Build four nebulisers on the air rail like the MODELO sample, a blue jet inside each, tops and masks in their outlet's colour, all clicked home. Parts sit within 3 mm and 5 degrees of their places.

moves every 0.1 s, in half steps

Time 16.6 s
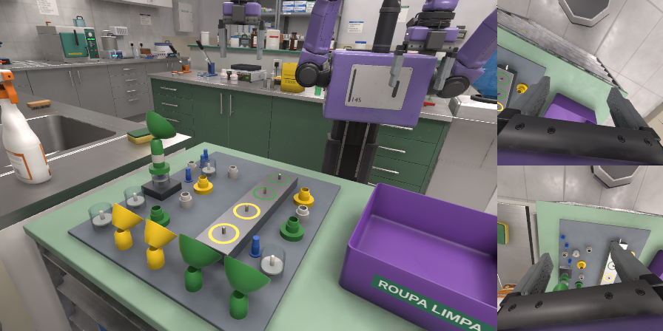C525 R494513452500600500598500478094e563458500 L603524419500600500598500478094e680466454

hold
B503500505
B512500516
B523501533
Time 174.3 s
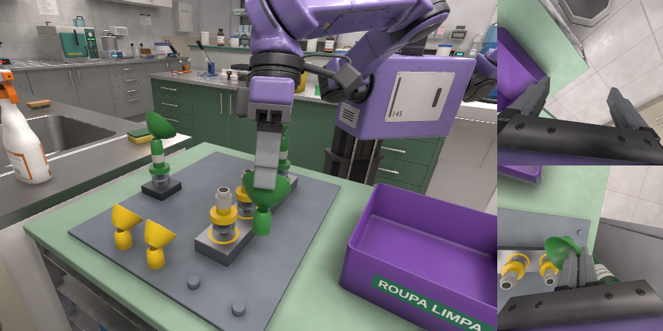C525 R506544328495595469486469406006e576486393 L647525378500600500598500520094e703466441

R537488569501454498500e529468533
R534488570501452498500
R530488571503452499500
R525488571502452501500
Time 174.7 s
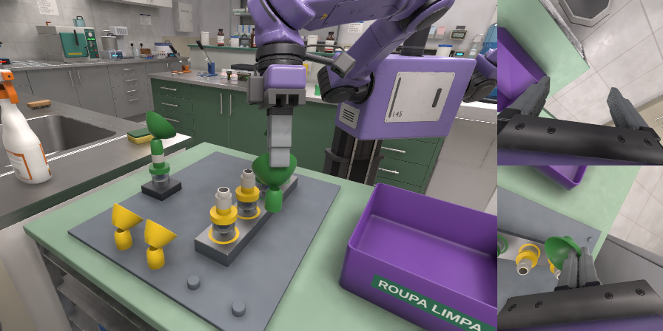C525 R512542339504595469512469406006e581480399 L647525378500600500598500520094e703466441

R521488572502452501500e511472531
R516488573500454500500e508474528
R513488576501454498500e504474527
R509488576501454498500
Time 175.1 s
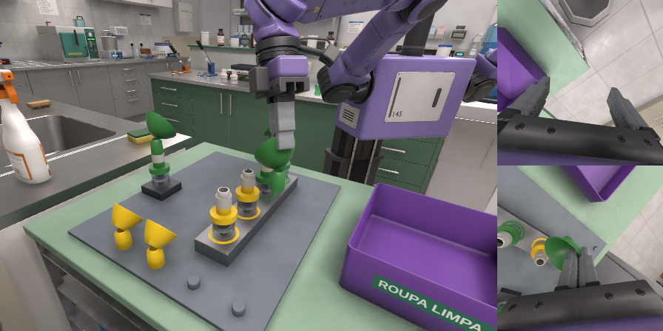C525 R515540351512595471536469412006e582476404 L647525378500600500598500520094e703466441

R504488577502454501500
R501486576502454501500
R498486577500454500500e488478523
R496486578500452500500e485480520
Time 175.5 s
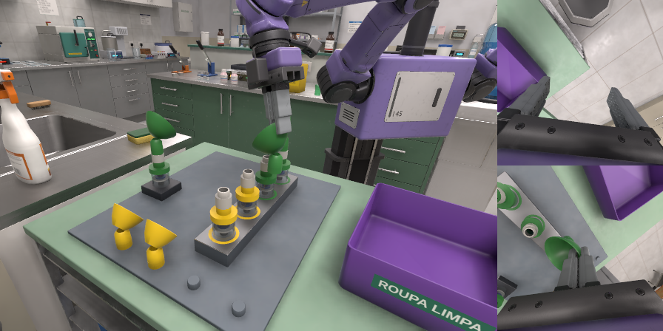C525 R515537364519595475558469425006e581471409 L647525378500600500598500520094e703466441

R493488580500454500500e485482520
R492486577502454501500e485482520
R492488577502456501500e485484520
R493498567502460501500e487490513
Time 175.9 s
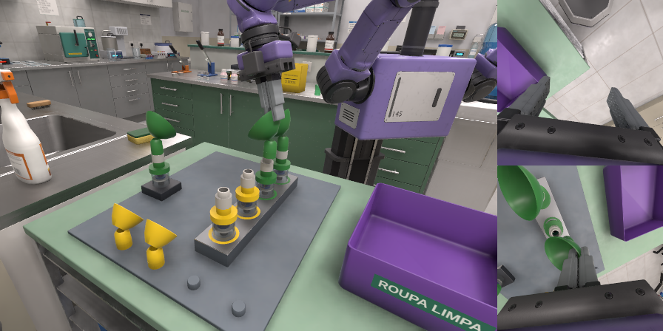C525 R513535377524595481576469443006e579468412 L647525378500600500598500520094e703466441

R495510553501468498500e490494505
R498512533501480498500
hold
hold
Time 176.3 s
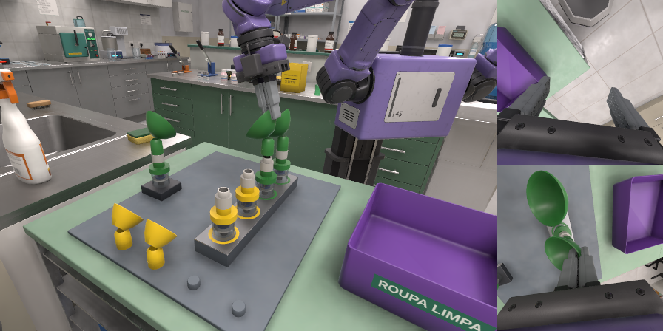C525 R513537383527595484582468452006e577467413 L647525378500600500598500520094e703466441

hold
hold
R502504501500498500500
R501510503501496498500
R499514502
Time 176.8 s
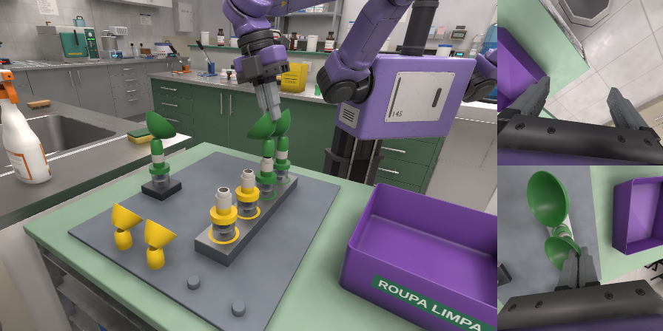C525 R513537383527595484582468453006e577468413 L647525378500600500598500520094e703466441

R499518502
R500520500
R500520500
R500514500
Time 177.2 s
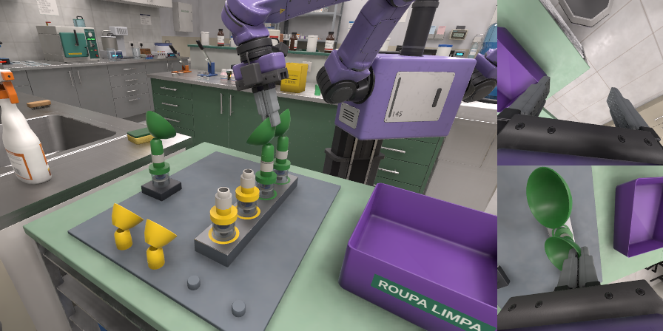C525 R513541383528595485582468453006e576468412 L647525378500600500598500520094e703466441

hold
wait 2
R501510498
R499518496
R498524493
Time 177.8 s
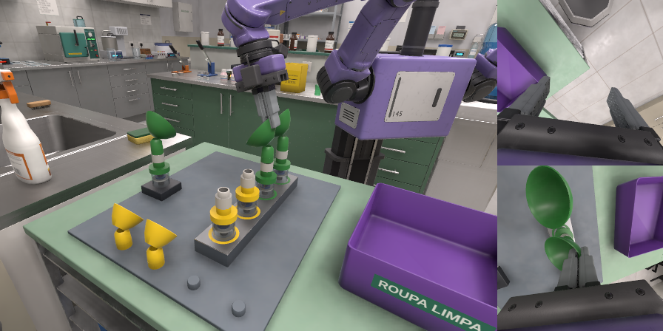C525 R513541383528595485582468453006e576468411 L647524379500600500598500520094e703466441

R496530492
R497532491
R496530492
R497520495e507508492
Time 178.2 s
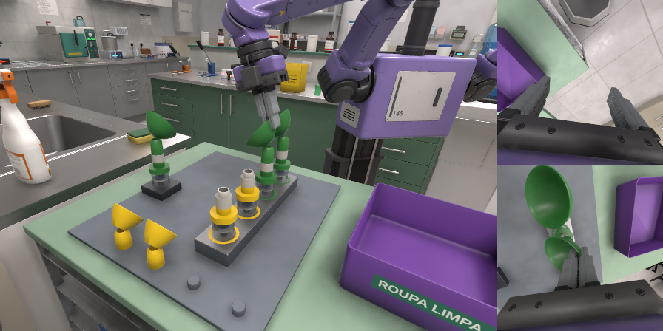C525 R513542383528595485582468453006e575468411 L648524379500600500598500520094e703466441

R499510497e511506497
R500502500
R500498500
R501496503
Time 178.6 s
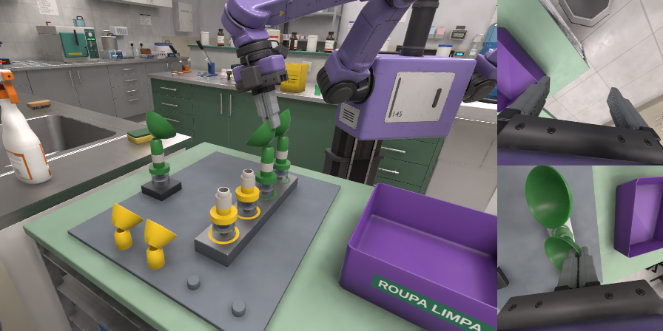C525 R513542383528595485582468453006e576469411 L647525378500600500598500520094e703466441

hold
hold
hold
R500496500500498500520
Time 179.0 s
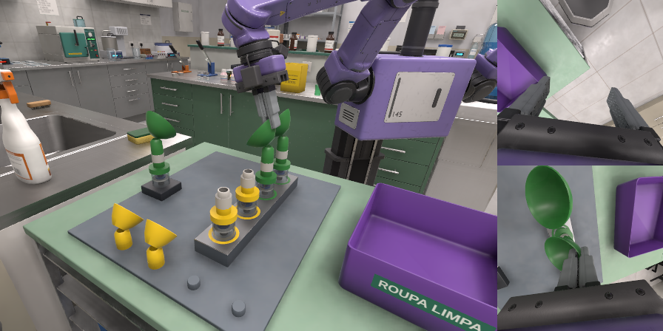C525 R513542383528595485582468453006e576469411 L647524378500600500598500520094e703466441

hold
hold
hold
R500498500
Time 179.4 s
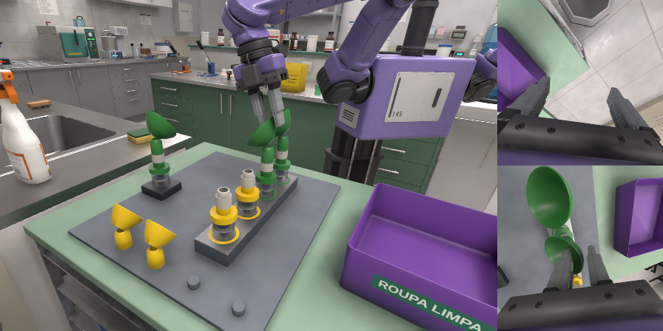C525 R513541383528595485583468454026e576468411 L647524378500600500598500520094e703466441

R495480503
R488456505500504500500
R471436499500514500500e481484519
R453430489498526499505e466486514
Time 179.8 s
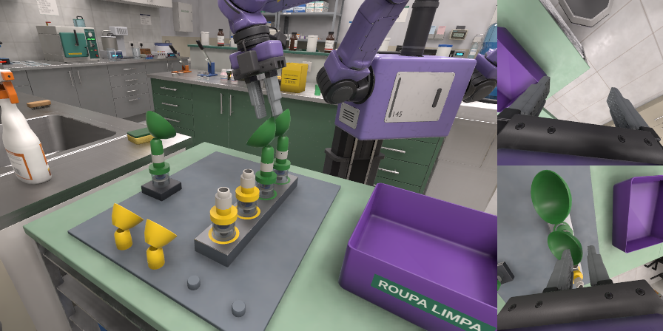C525 R510534383528595484581468451027e575467414 L647524378500600500598500520094e703466441

R438446476498536499500e455492502
R433468468499544497500e451498495
R430486464499548497500e451504488
R432496463497548497500e452510485
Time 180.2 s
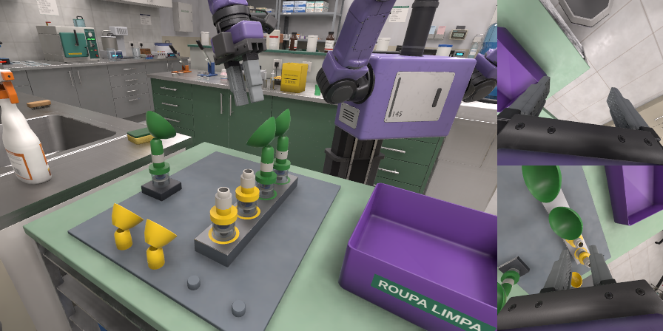C525 R499528378524594477566467433031e567466413 L647525378500600500598500520094e703466441

R432498463496548499500
R432500463496550499500
R432500463496550501500
R431500461496550501500
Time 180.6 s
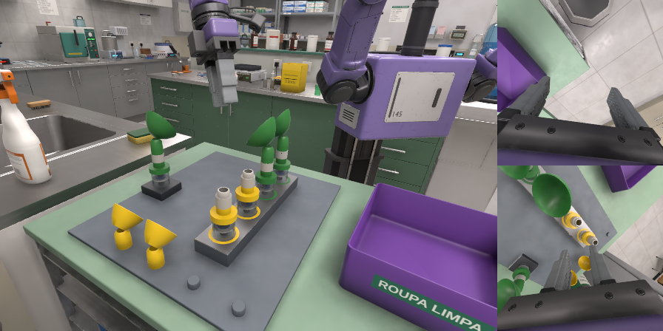C525 R488528372517594469544465418031e560468411 L647525378500600500598500520094e703466441

R430500463497548501500e465520478
R430500463498548499500e463522478
R432500463498550499500e466524476
R432500463496550501500e466524481
